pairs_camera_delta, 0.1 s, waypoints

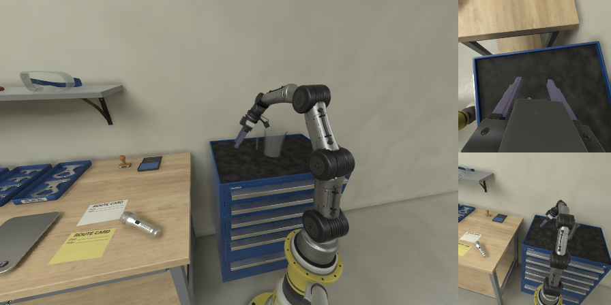R 40 -49 845, -47 76 44, 4 -48 87, 55. Camera 534, 0 -88 -48

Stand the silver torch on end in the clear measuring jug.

position x=-30 y=+19 z=-35 rotation rx=+0.0 ry=+1.8 rz=+1.0 grip=+5
